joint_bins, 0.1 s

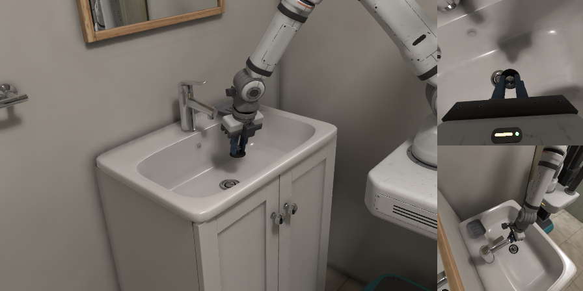R joints -28 35 114 -36 21 76, 553 208 107, 30 -8 -95, -27 -96 0, 19. Torso joints 445. Camera -189 1015 660, 64 -63 -44, -72 -69 -5

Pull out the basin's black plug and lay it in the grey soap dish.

135 120 128 142 132 99 3 128
